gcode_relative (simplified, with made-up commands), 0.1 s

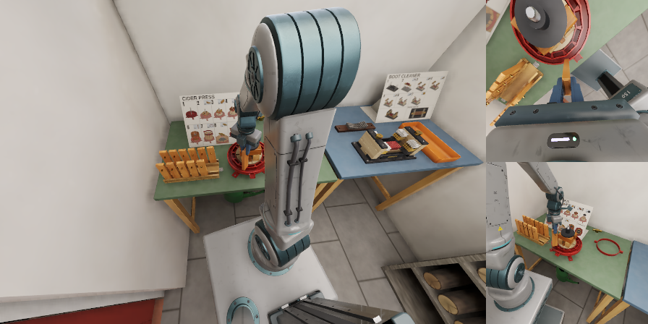R 428 -31 232, 1 1 -100, -76 -65 -1, 13. Base. Camera -7 127 763, 57 -19 -80, -32 -95 0

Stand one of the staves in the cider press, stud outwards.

G91 G1 X-4.3 Y-26.5 Z2.9 A0.0 B-0.3 C8.5 S0.0
